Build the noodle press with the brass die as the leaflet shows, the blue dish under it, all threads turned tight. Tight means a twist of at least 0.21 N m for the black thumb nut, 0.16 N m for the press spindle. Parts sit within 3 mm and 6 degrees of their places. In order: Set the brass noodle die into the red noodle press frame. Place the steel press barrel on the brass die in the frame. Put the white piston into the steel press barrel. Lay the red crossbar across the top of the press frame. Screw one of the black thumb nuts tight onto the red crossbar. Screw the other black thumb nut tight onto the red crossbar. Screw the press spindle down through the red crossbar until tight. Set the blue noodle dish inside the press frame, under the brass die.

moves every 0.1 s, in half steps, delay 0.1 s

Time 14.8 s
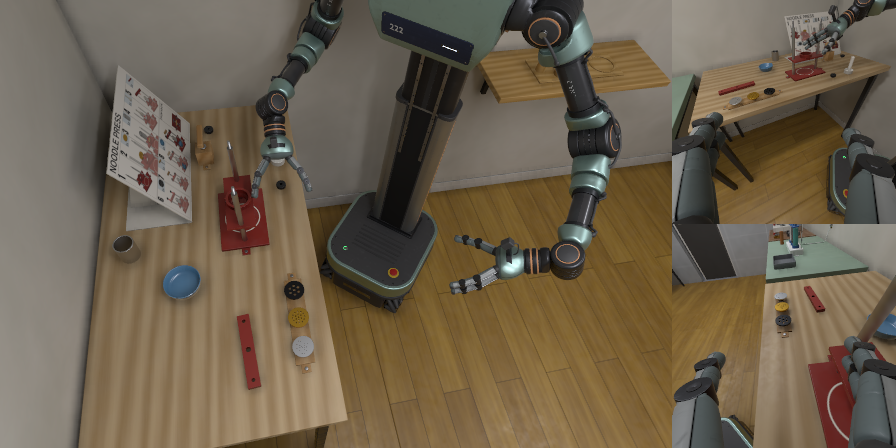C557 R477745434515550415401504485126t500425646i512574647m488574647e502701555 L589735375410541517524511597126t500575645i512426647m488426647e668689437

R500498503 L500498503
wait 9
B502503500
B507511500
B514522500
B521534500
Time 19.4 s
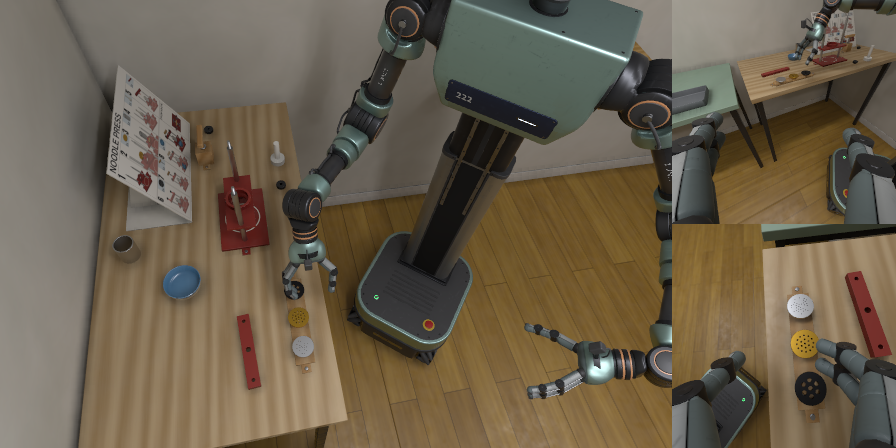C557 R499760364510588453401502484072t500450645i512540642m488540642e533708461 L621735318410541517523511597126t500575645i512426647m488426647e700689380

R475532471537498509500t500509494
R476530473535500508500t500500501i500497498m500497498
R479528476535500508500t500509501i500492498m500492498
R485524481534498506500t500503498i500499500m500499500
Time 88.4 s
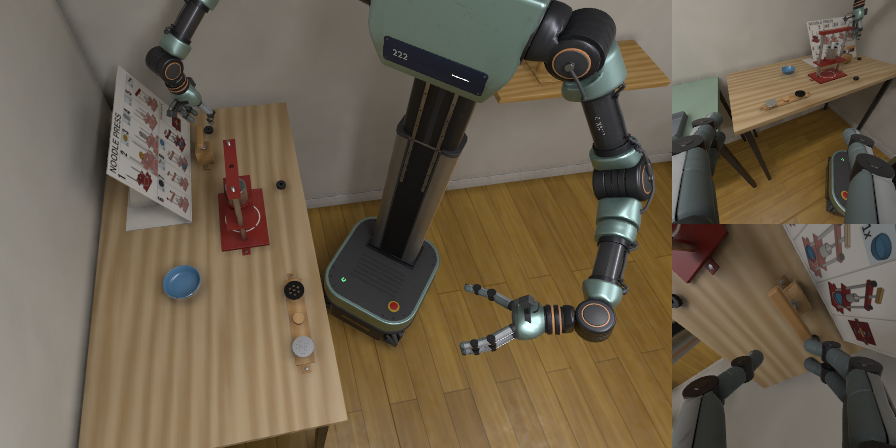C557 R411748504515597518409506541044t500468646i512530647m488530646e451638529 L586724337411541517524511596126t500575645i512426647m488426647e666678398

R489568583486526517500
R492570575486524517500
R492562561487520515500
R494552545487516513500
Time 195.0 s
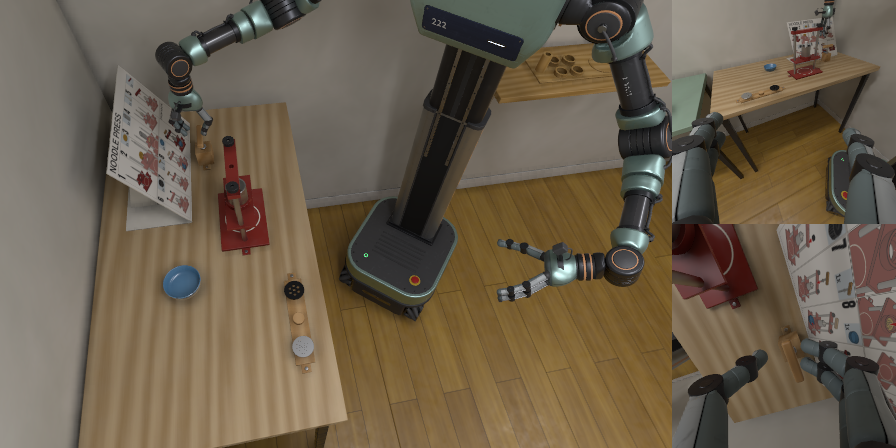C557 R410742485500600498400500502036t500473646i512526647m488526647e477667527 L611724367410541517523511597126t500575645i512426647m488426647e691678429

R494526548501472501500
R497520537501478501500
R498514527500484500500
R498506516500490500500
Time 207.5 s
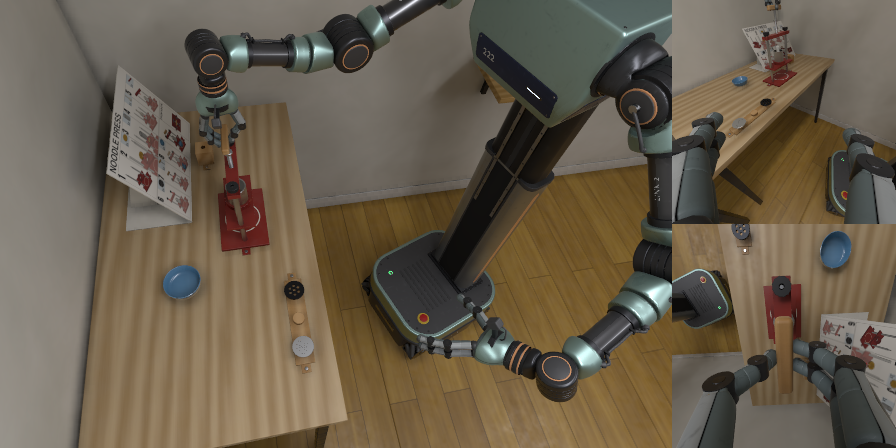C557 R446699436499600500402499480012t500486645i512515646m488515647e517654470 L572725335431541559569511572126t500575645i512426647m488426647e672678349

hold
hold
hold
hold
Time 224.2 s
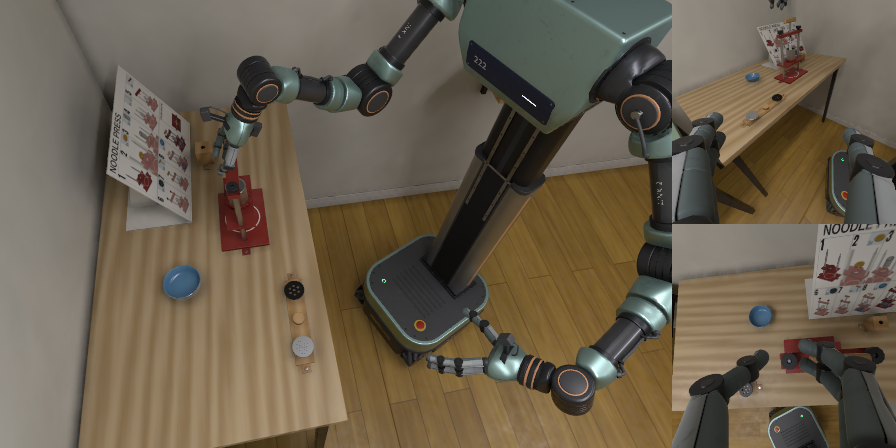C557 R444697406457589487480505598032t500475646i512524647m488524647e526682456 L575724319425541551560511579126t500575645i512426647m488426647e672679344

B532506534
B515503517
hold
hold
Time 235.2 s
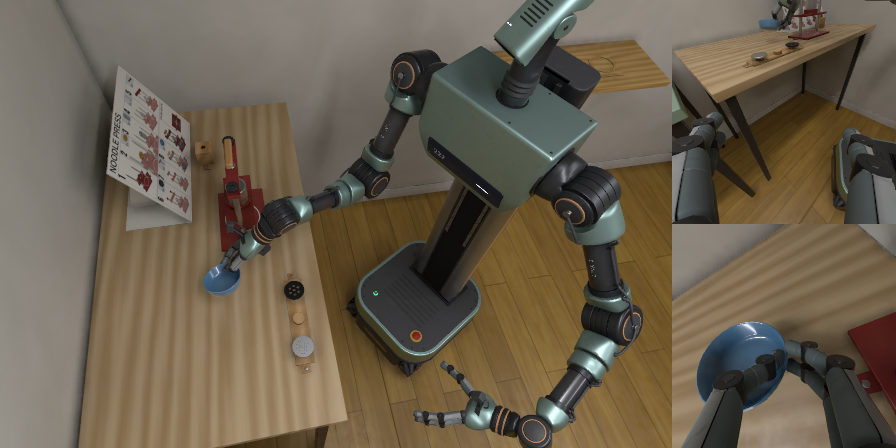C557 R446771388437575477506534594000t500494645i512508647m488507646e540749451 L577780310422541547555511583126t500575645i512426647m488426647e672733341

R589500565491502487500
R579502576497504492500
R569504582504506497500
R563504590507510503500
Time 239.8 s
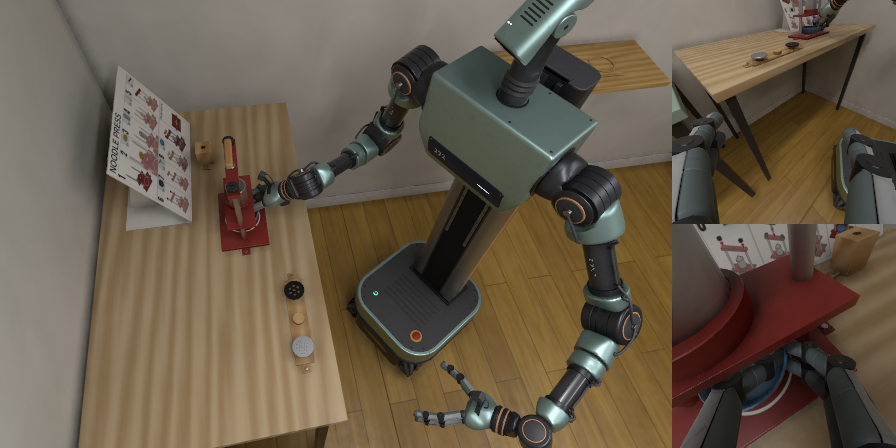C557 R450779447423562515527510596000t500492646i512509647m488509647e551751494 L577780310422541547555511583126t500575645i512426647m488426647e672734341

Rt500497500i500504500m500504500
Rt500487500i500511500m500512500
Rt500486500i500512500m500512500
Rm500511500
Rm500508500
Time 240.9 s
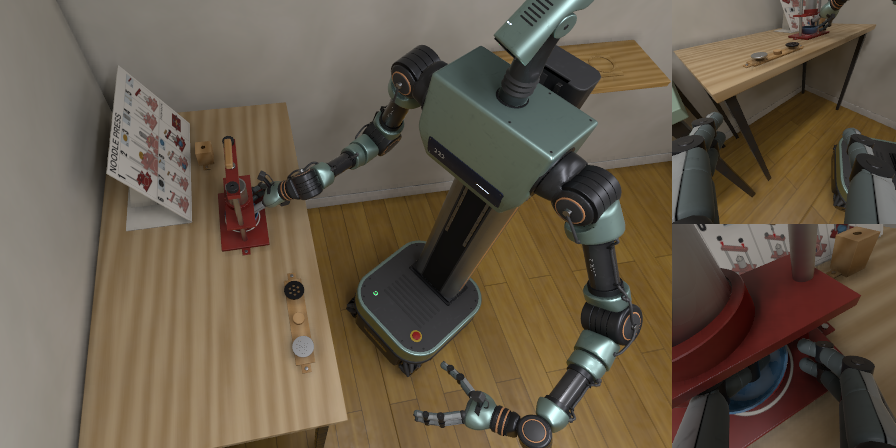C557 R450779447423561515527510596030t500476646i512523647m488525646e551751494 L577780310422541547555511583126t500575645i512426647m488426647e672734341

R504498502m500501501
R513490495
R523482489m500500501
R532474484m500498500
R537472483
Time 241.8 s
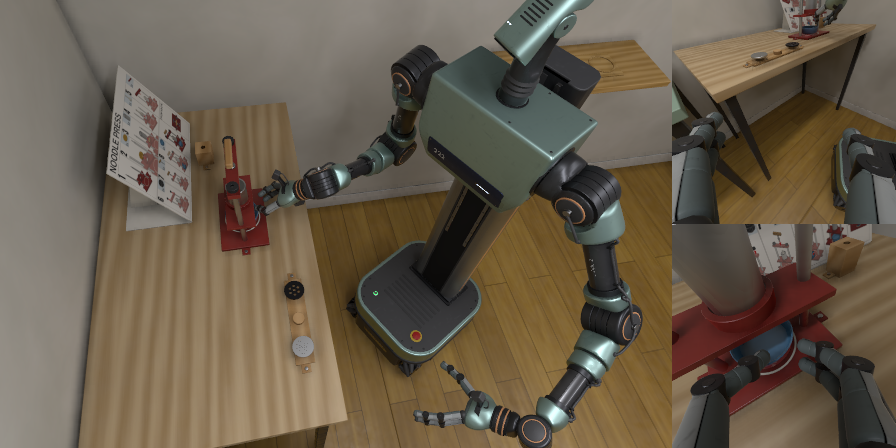C557 R462771442423562515527510596030t500476646i512523647m488524647e563753486 L577780310422541547555511583126t500575645i512426647m488426647e672734341

R566476514
R552480512
R535486510
R519492507
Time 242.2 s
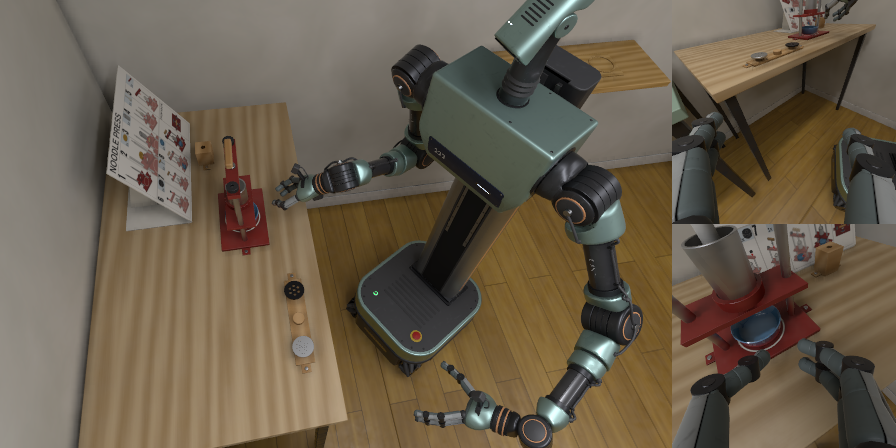C557 R476766444423562515527510596030t500476646i512523647m488524647e582751482 L577780310422541547555511583126t500575645i512426647m488426647e672734341

R509496504
R505498503
hold
hold
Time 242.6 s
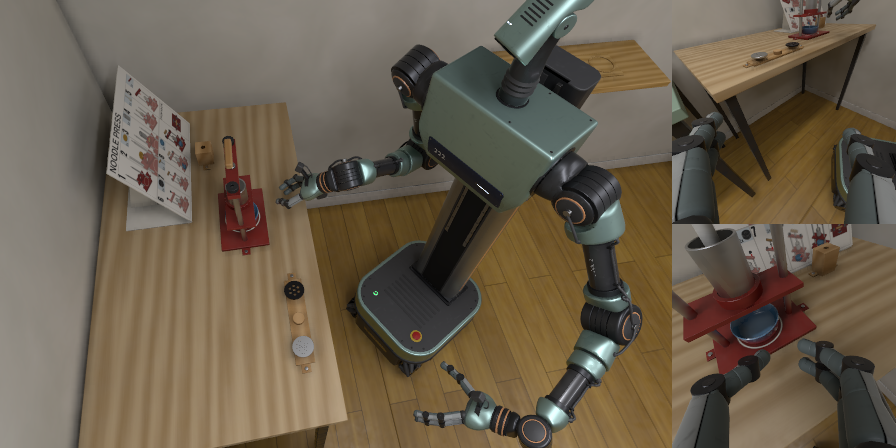C557 R477766444423561515527510596030t500476646i512523647m488524647e584751481 L577780310422541547555511583126t500575645i512426647m488426647e672734341

R501500503
hold
hold
hold
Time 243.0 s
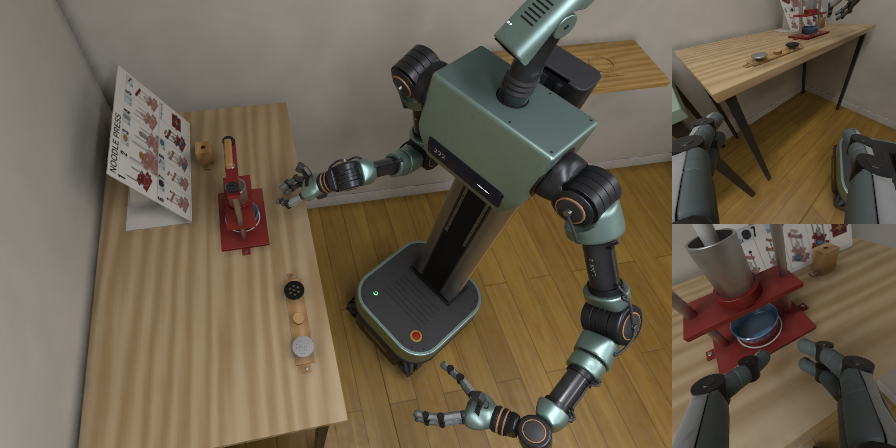C557 R477766444423561515527510596030t500476646i512523647m488524647e584751481 L577780310422541547555511583126t500575645i512426647m488426647e672734341

hold
hold
hold
hold
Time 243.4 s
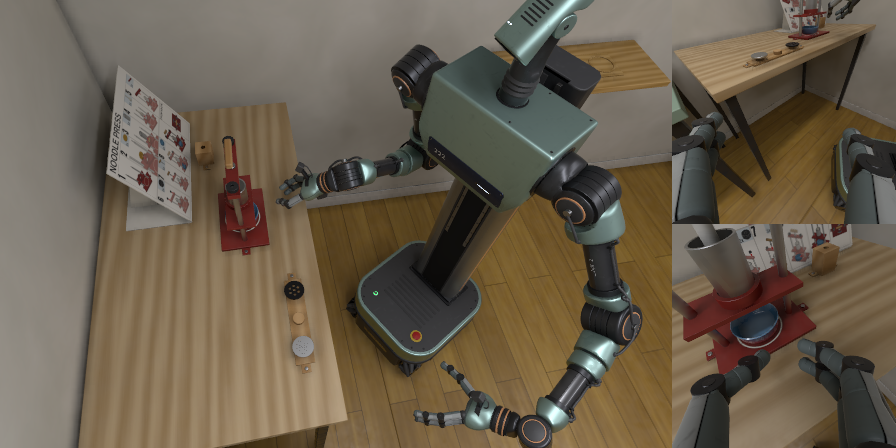C557 R477766444423561515527510596030t500476646i512523647m488524647e584751481 L577780310422541547555511583126t500575645i512426647m488426647e672734341

done
